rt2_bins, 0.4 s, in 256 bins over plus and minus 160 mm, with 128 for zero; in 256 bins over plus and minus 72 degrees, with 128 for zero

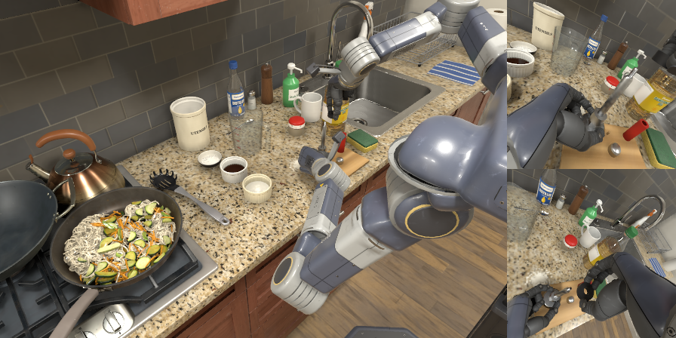R 490 -118 228, 0 0 -100, 76 -65 0, 23, tips 15 24 124, 24 64 125, 5 61 125, -10 42 56, -22 41 51. L 504 -93 79, 23 -84 -49, -97 -26 -1, 16, tips 18 -25 124, 16 -69 125, 6 -44 71, -10 -41 64, -21 -40 58. Base. Camera -38 622 759, 60 -48 -64, -66 -75 -4

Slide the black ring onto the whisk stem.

0 136 143 121 128 128 128 233 128 128 128 128 128 128 128 128 128 128 128 128 128 128 128 128 128 128 128 128 128 252 128 128 128 128 127 128 128 128 125 128 127 126 128 128 126 128 128 128
